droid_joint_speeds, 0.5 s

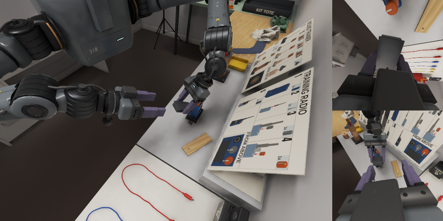R joints 86 65 -82 128 -31 4 81, 478 -76 306, 37 82 -44, 93 -34 13, 70. L joints 109 31 -116 96 -50 38 -128, 485 66 179, -22 -47 -86, 93 -38 -3, 51. Torso joints 502. Base. Camera 717 -268 673, -43 43 -80, 71 71 0

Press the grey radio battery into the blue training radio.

[-0.39, -0.46, 0.00, -0.25, 0.76, -0.24, -0.07, 0.26, -0.12, 0.09, 0.18, -0.68, 0.19, 1.07, -0.22, 0.56, 0.000, 0.000, 0.000, 0.000]
